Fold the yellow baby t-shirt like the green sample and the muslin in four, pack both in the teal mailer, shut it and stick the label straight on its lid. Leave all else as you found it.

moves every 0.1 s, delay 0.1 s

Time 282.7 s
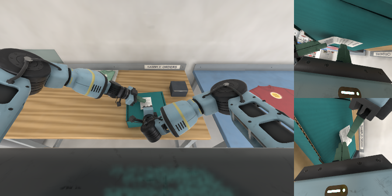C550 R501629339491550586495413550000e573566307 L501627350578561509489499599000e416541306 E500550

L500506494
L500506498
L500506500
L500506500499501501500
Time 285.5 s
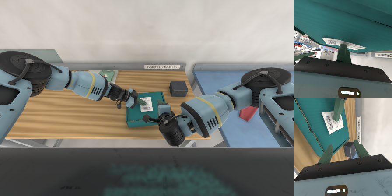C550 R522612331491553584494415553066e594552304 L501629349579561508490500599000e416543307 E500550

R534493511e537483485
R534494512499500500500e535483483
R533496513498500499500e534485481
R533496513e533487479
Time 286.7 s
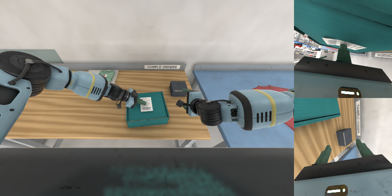C550 R554608344491557582494418557079e626543284 L501629349579561508490500599000e416543307 E500550

hold
hold
L499501500
L499497499
L501493496500499500500
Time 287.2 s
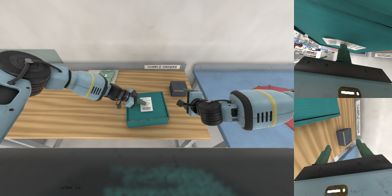C550 R554608343491557582494418557079e626543283 L501629348578562508490500599000e416542306 E500550

R500500500 L502491491500499498500
L502494484500500497500
L501499480501501497500e488502496
L501504481
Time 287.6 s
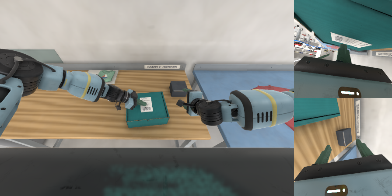C550 R554608344491557582494418557079e626543283 L502626342581559509490500599000e411541305 E500550

L502507486500500499500
L502508492
L500508497
L499507500
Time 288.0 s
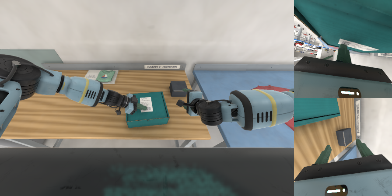C550 R554608344491557582494418557079e626543283 L502629338581558509489500599000e409544304 E500550

L500506501
L500506500
hold
hold
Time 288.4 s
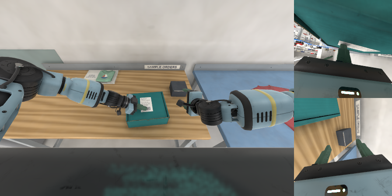C550 R554609344491557582494418557079e626543283 L503630339582557509490499599000e409546304 E500550

hold
L499501499
L498495499499500501500
L495489500500500499500
L491485500500500497500
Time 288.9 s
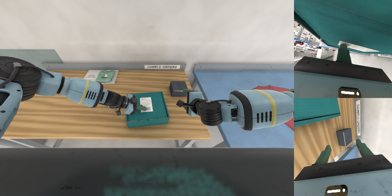C550 R554609343491557582494418557079e626543283 L502628338582557508490500599000e408543303 E500550

L483486498500500496500
L477486498500500495500
L473487498501500494500
L473489498501500495500
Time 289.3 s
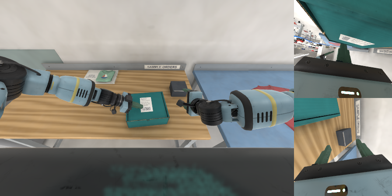C550 R554608344491557582494418557079e626543283 L494622338585552509489500599000e398541299 E500550

L483494499500500497500
L495498499
hold
hold
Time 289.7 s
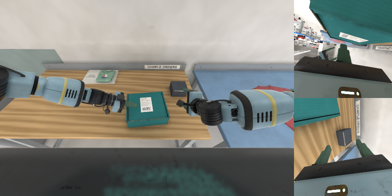C550 R554608344491557582494418557079e626543283 L488619337587548509490500599000e395541297 E500550

L497499500500500499510
L492498499500500498517
L486496498500500497500
L482493497501500495518
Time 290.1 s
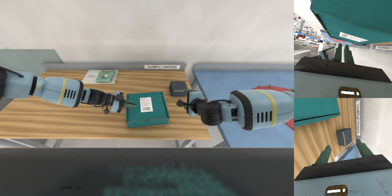C550 R554608344491557582494418557079e626543283 L485619337588547509490500599017e392541295 E500550

L477491497501500493500
L473491496501500492520
L471492496501500492500
L471493496501500492513
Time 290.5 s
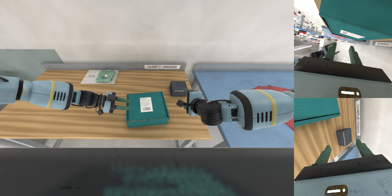C550 R554608344491557582494418557079e626543283 L475615336592538510489500599051e383542288 E500550

L471493496500500493500
L471493496500500494509
L471493496501500495500
L472494496501500495508
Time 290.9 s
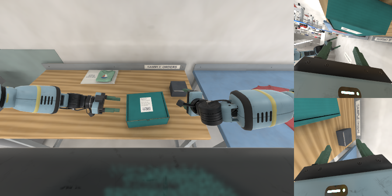C550 R554608344491557582494418557079e626543283 L462612334595528510489500599070e376543281 E500550

L474495496501500495500
L477497497500500496500
L484498498500500497500
L491499499500500498500
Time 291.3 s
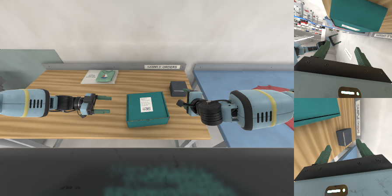C550 R554608344491557582494418557079e626543283 L451610332597522510489500599078e373544277 E500550

L496499500
L499500500500500500503
L500500500
hold
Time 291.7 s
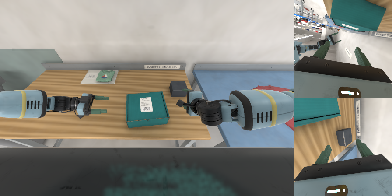C550 R554608344491557582494418557079e626543283 L449610332597521510489500599081e372544276 E500550

hold
hold
hold
hold
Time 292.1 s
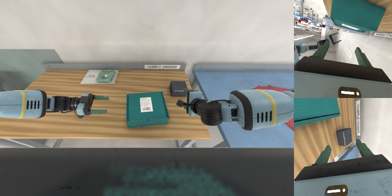C550 R554609344491557582494418557079e626543283 L449610332597521510489500599081e372544276 E500550

hold
hold
hold
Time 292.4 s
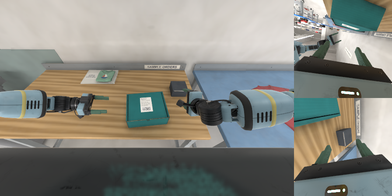C550 R554609344491557582494418557079e626543283 L449610332597521510489500599081e372544276 E500550

hold
hold
hold
hold
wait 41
done
